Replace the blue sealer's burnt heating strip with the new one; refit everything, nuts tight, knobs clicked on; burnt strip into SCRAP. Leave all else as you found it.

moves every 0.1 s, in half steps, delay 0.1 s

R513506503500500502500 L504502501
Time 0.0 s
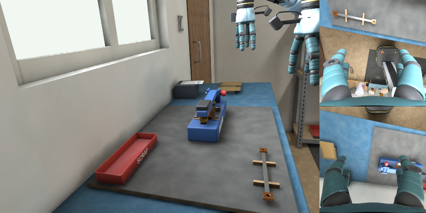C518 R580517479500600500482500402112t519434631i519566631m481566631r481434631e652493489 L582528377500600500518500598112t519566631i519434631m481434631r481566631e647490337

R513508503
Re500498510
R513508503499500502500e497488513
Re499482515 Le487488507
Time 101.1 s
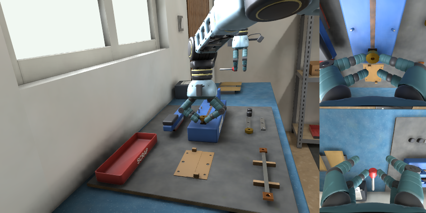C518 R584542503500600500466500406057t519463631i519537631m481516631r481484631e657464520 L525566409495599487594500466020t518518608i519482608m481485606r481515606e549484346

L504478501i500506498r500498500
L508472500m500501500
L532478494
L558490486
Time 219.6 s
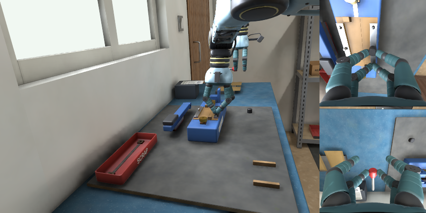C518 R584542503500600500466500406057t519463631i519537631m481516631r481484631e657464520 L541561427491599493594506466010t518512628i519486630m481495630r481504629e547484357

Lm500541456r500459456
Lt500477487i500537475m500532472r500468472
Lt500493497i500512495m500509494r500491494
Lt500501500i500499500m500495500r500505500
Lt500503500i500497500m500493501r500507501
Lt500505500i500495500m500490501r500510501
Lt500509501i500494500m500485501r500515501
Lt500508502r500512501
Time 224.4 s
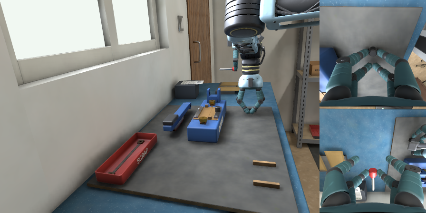C518 R584542503500600500466500406057t519463631i519537631m481516631r481484631e657464520 L578575456497599490594500466017t518516631i519484632m481492631r481507631e554492395

Lt501479490i500532482m500528481r500471480
Lt501468480i500545464m500541462r500458461
L502496500t500465476i500547457m500543456r500456454
L502470500t500468479i500546461m500541460r500458459
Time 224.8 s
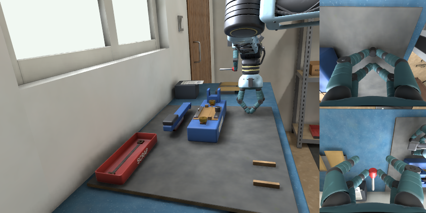C518 R584542503500600500466500406057t519463631i519537631m481516631r481484631e657464520 L578575456497599490594500466010t519513630i519487631m481495630r481504630e554492395

L498442499t499474485i500541469m500536469r500463468
L477422489t500479490i500535478m500530478r500469477
L452422479t500483492i500530483m500525483r500474482
L422438466t500480490i500534478m500529478r500469477
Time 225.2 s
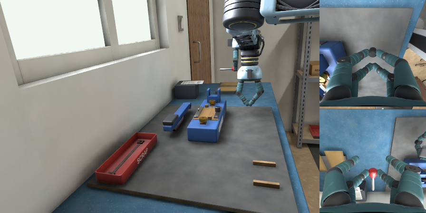C518 R584542503500600500466500406057t519463631i519537631m481516631r481484631e657464520 L575565455497599490594500466011t518513630i519486631m481495630r481505630e553488393

L401460456t500476487i500539473m500534473r500465472
L392476452t500472484i500542468m500537468r500462466
L387482449t500470481i500545462m500540462r500459461
L387484449t500467478i500547457m500542457r500457455
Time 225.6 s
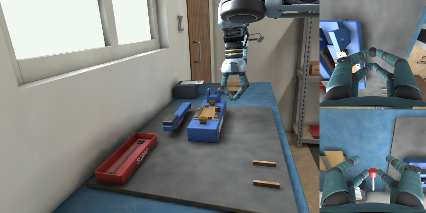C518 R584542503500600500466500406057t519463631i519537631m481516631r481484631e657464520 L558558448497600491594499465010t519513630i519487631m481495630r481504630e549484381

L387484449i500547456
L387482451e494498458
L392486452t500468479e496498468
L408500459
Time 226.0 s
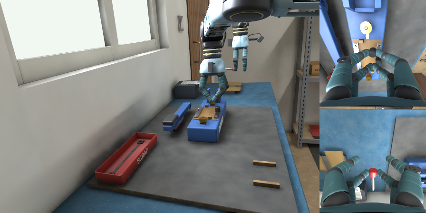C518 R584542503500600500466500406057t519463631i519537631m481516631r481484631e657464520 L538555439497600490594499466010t519513629i519487631m481495630r481504630e547484370

L430518468
L460520481
Lt500471482i501545462m500540463r500459461
Lt500475486i501541470m500535471r500464469
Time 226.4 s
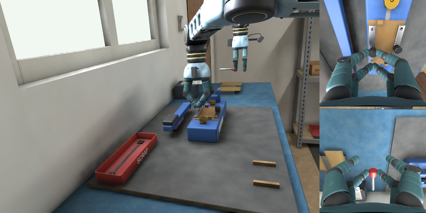C518 R584542503500600500466500406057t519463631i519537631m481516631r481484631e657464520 L526557433497599490594499466010t519513629i519487631m481495630r481504630e546485366

Lt500480491i501534478m500529479r500469478
L504500501500500502500t500485494i501527485m500522486r500476485
Li501528485
L504500499i501527485
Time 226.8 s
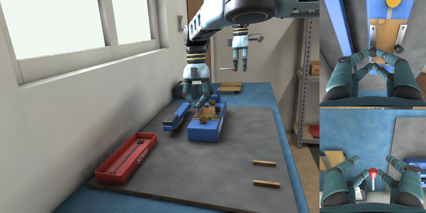C518 R584542503500600500466500406057t519463631i519537631m481516631r481484631e657464520 L526557433496599490594500466011t519514630i519487631m481495630r481505630e546485366

hold
hold
L504504501500500502500i501527485
L505510503499500506500i501527485
L505514503i501527485
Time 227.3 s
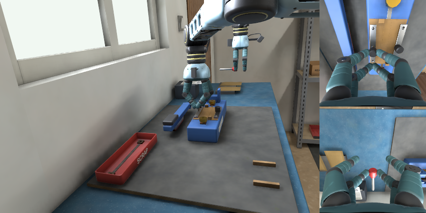C518 R584542503500600500466500406057t519463631i519537631m481516631r481484631e657464520 L526557433496599490594500466011t519514630i519487631m481495630r481505630e546485365

L504516501i501527485
Li502527485
Li502527485
Li502527485
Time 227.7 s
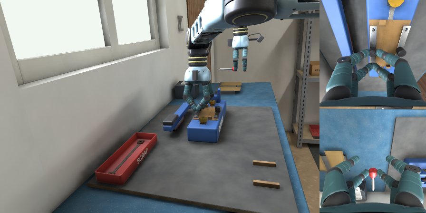C518 R584542503500600500466500406057t519463631i519537631m481516631r481484631e657464520 L526560434494599490594503465011t519514630i519486631m481495630r481505630e546485366

Li502527485
Li502527485
L504502501i502528485
L502506500i502528485
L502512500i502527484
L502518500t499482492i502530482m500526483r500473482
L502522500500500500500t499479489i502534478m500530478r500469477
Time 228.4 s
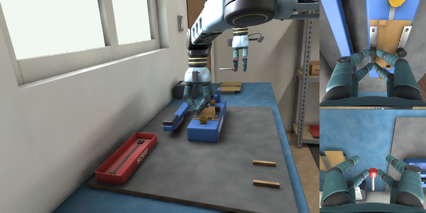C518 R584542503500600500466500406057t519463631i519537631m481516631r481484631e657464520 L526560434494599490594503465011t519514630i519487631m481495630r481505630e546486366

L501526498t500475487i502538473m500534473r500465472
L501528498t500473484i502542468m500537468r500462466
Lt501469481i500544464m500540463r500459461
Lt501467478i500547458m500542457r500457455
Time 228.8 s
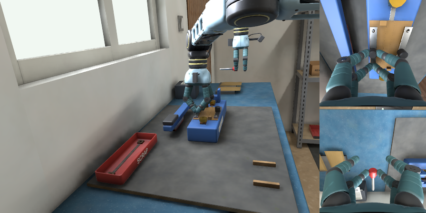C518 R584542503500600500466500406057t519463631i519537631m481516631r481484631e657464520 L526561434493599492594503465010t518513629i519487630m481495630r481504630e546486366

hold
hold
L501518498
L502512500
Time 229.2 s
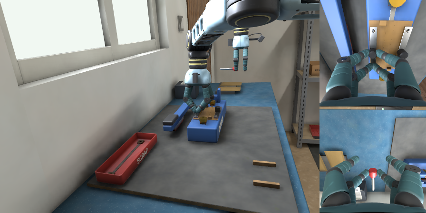C518 R584542503500600500466500406057t519463631i519537631m481516631r481484631e657464520 L526561434494599492594503465009t519513629i519487630m481495629r481504630e546487366

L502502500
L504496499
L504494499
hold
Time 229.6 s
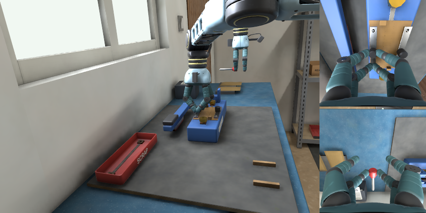C518 R584542503500600500466500406057t519463631i519537631m481516631r481484631e657464520 L526561434494599491594503465009t519513629i519487630m481495629r481504630e546486366

hold
Lt499474485i500539471m500535470r500464469
Lt500491496i500516493m500514492r500485492
Lt500501500i500499500m500499500r500501500
Lt500503500i500497500m500497500r500503500
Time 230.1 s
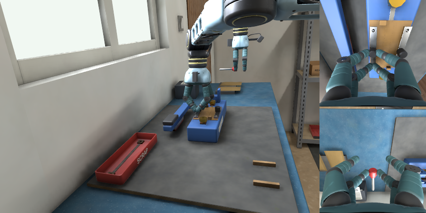C518 R584542503500600500466500406057t519463631i519537631m481516631r481484631e657464520 L526561434494599490594503465011t519513629i519487630m481495630r481505630e546486366

Lt500504500i500496500m500496500r500505500
Lt500518501i500483500m500479501r500523500
Lt500519501i500483500m500478501r500523500
Lt500511501i500489500
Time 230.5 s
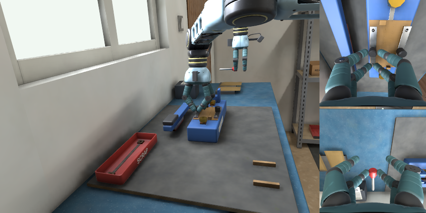C518 R584542503500600500466500406057t519463631i519537631m481516631r481484631e657464520 L526560434494599490594503465025t519521630i519480631m481488630r481512631e546486366

Lt500501501r500509500
Lm500496500
L500496502
L490474511502500500500
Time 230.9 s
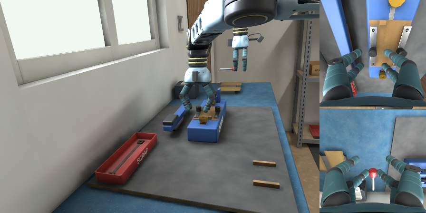C518 R584542503500600500466500406057t519463631i519537631m481516631r481484631e657464520 L526560434494599490594503465046t519531631i519469631m481470631r481530631e546486366

L475456523505500497500m500499500
L449472543509500494500
L428506561512502491500
L428542561513502493500
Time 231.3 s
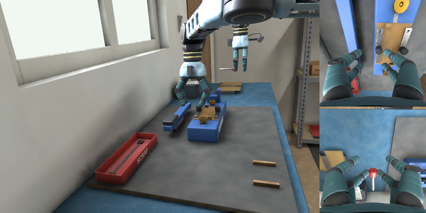C518 R584542503500600500466500406057t519463631i519537631m481516631r481484631e657464520 L521555437496600493594502466045t519530631i519469631m481469631r481531631e546485369

L444556549511500495500t499501500
L469544526508500498500
L490524511
hold
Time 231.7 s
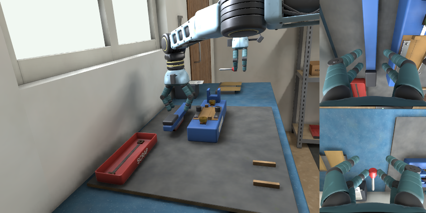C518 R584542504500600500466500406057t519463631i519537631m481516631r481484631e657464520 L510563446501600499594499465046t518531631i519469631m481469631r481531631e548492381

hold
hold
L504520499
L503538497
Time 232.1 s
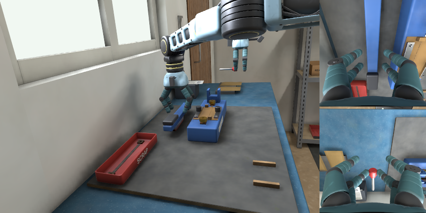C518 R584542503500600500466500406057t519463631i519537631m481516631r481484631e657464520 L510564447500600500594500465046t518531631i519469631m481469631r481531631e548493381

L505536497
hold
hold
hold
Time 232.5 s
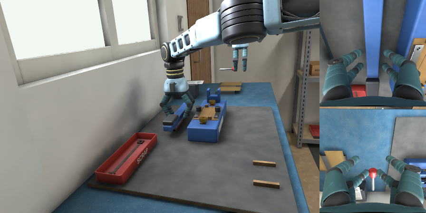C518 R584542503500600500466500406057t519463631i519537631m481516631r481484631e657464520 L509569447500600500594500465046t518531631i519469631m481469631r481531631e548495382

hold
L504500499
Lt500494500i500506500m500506500r500494500
Lt500488500i500512500m500512500r500488500
Lt500487500i500512500m500512500r500488500
Lt500496499i500506499m500506499r500494499
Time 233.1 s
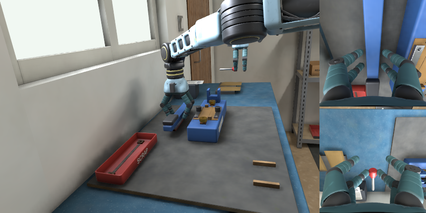C518 R584542503500600500466500406057t519463631i519537631m481516631r481484631e657464520 L509569447500600500594500465036t518526631i519474631m481474631r481526631e548495382

Lt500489496i500518494m500517494r500482494
Lt500480491i500531485m500531485r500469485
L506492499t500475488i500537479m500537479r500463479
L506468499
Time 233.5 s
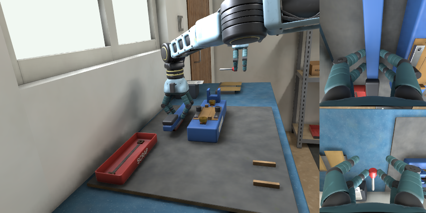C518 R584542503500600500466500406057t519463631i519537631m481516631r481484631e657464520 L509569447500600500594500465024t518520630i519480631m481480631r481520631e548496382

L506436499
L512408497
L523396492
L551406481e495452464
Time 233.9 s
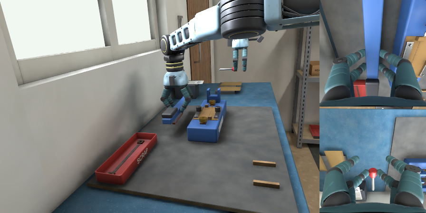C518 R584542503500600500466500406057t519463631i519537631m481516631r481484631e657464520 L510561447500600500594500465023t518519630i519480631m481480631r481519630e548491380

L579426470e494454450
L604448462
L613466458
L600490463
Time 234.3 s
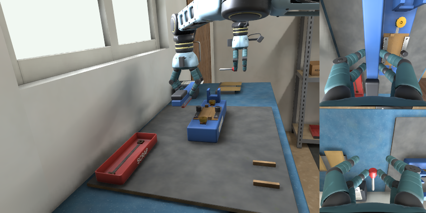C518 R584542503500600500466500406057t519463631i519537631m481516631r481484631e657464520 L521547443499600500594501465023t518519630i519480631m481480631r481519630e547483370

L579510470
L550516484
hold
hold
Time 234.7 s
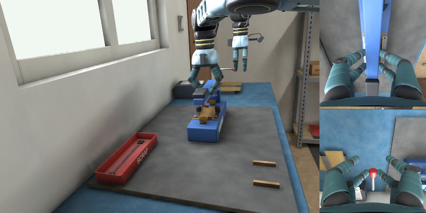C518 R584542503500600500466500406057t519463631i519537631m481516631r481484631e657464520 L535547437499600500594501465023t518519630i519480631m481480631r481519630e547481362

L506500499
hold
L504500499
L504508499
L504518499500498500500
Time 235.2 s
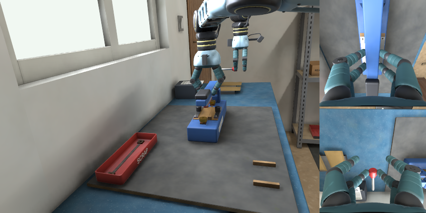C518 R584542503500600500466500406057t519463631i519537631m481516631r481484631e657464520 L536548437500600500594500465023t518519630i519480631m481480631r481519630e547482362

L504526499t501478490
L504530499
L504532499
L504532499
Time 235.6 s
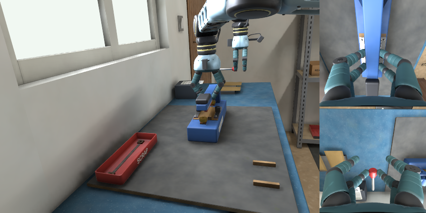C518 R584542503500600500466500406057t519463631i519537631m481516631r481484631e657464520 L536552437500600500594500466023t519519630i519480631m481480631r481519630e547483362

L504520499
hold
L504500501
hold
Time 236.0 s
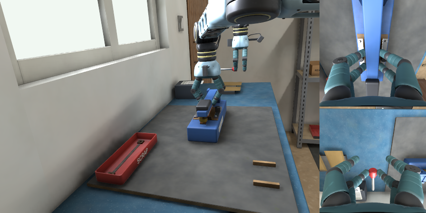C518 R584542503500600500466500406057t519463631i519537631m481516631r481484631e657464520 L536556437500600500594500466023t519519630i519480631m481480631r481519630e546485362

hold
R497504472 L504500499t500488496i500520492m500520492r500480492
R492506442 Lt500501500i500501500m500501500r500501500
R486508411 Lt500502500i500498500m500498500r500502500
R484510393500502500500 Lt500504500i500496500m500496500r500504500
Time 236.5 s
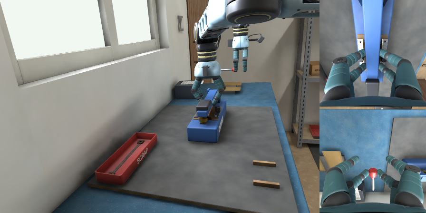C518 R583542499500600500466500406057t519463631i519537631m481516631r481484631e655463519 L536556437500600500594500466025t519520630i519479631m481479631r481520631e546485362

R482512385 Lt500507500i500492500m500492500r500508500
R481512381 Lt500509500i500492500m500492500r500508500
R481512381 Lt500506501i500495500r500506500
R483514381 L502496500t500502501m500497500
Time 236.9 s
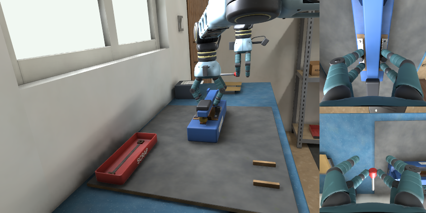C518 R579544480500600501465501406057t519463631i519537631m481516631r481484631e645461512 L536556437500600500594500466039t519528630i519472631m481473631r481527631e546485362

R486526390 L500474492i500499500m500499500r500501500
R487542404 L494450477
R490558434 L483442448
R497566462 L472446420
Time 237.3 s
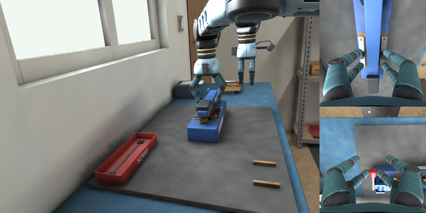C518 R576548461501600501465501406057t519463631i519537631m481516631r481484631e634462502 L535552436500600500594500466043t519530631i519470631m481470631r481530631e546484360

R501550485 L466456401e515490416
L464464395e520492413
L468470401
R504502501 L473474414498500500500
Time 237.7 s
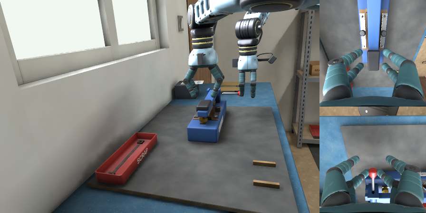C518 R575557456501600500466500406057t519463631i519537631m481516631r481484631e629466499 L529544420500600501594500466044t519530631i519470631m481470631r481530631e549482346

L482484445
L491492473
hold
hold
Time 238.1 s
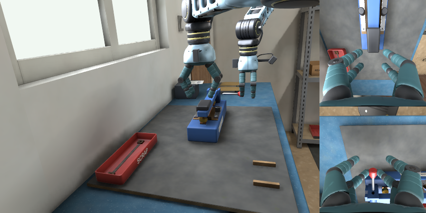C518 R575557456500600500466500406057t519463631i519537631m481516631r481484631e629466499 L525541409500600501594500466044t519530631i519470631m481470631r481530631e552482336

hold
hold
R500498500
R496496501500502500500
R494496501500502498500
